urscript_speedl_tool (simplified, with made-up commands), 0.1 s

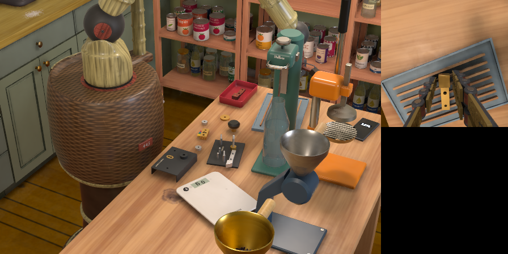R 332 1079 1825, 1 100 0, -60 1 -80, 33. Camera 1116, 0 53 85, 100 1 0

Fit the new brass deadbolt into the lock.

speedl(in_tool([0.000, 0.000, 0.000, 0.00, 0.00, 0.00]), a=5)
rq_move(228)
